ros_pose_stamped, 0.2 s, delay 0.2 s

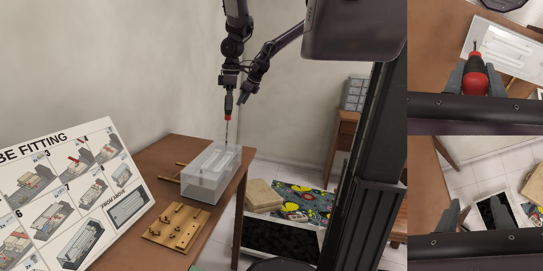R 345 -463 203, 39 -14 -91, -34 -94 0, 46. L 356 -134 257, 0 0 -100, -14 99 0, 29. Base. Camera 216 727 454, 25 -90 -35, -96 -27 2
right_pose: {position: {x: 0.3452, y: -0.4628, z: 0.2034}, orientation: {x: 0.962, y: -0.168, z: 0.212, w: 0.038}}
right_gripper: {position: 0.0455}
left_pose: {position: {x: 0.3559, y: -0.1342, z: 0.2566}, orientation: {x: -0.073, y: 0.997, z: -0.002, w: 0.001}}
left_gripper: {position: 0.0292}
base: {forward: 0.0000, left: 0.0000, turn_left: 0.000}

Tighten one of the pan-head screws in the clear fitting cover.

right_pose: {position: {x: 0.3451, y: -0.4626, z: 0.2035}, orientation: {x: 0.962, y: -0.168, z: 0.212, w: 0.038}}
left_pose: {position: {x: 0.3560, y: -0.1337, z: 0.2618}, orientation: {x: -0.115, y: 0.993, z: -0.002, w: 0.001}}
left_gripper: {position: 0.0199}
base: {forward: 0.0000, left: 0.0001, turn_left: 0.000}
